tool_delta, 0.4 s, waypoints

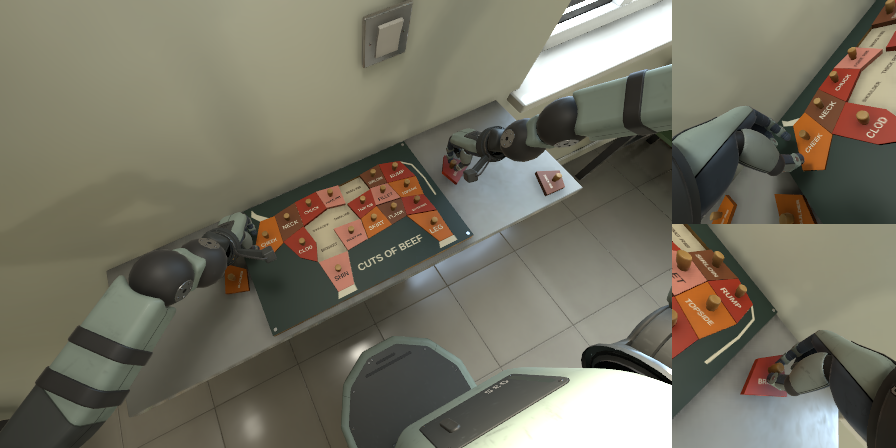R 238 601 423, 0 100 0, -42 0 91, 3, tips 12 28 104, 13 50 105, 6 37 60, -9 34 53. L -207 581 235, 14 99 4, 25 0 -97, 14, tips 12 -21 105, 13 -58 106, 5 -37 62, -8 -34 55. Base. Camera 649, -6 91 42, 100 6 0

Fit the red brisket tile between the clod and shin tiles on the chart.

R500500525500500506501t500499500i500501500m500500500r500500500 L401492485506506461501t500500500i499500500m500500500r500500500 B500500500
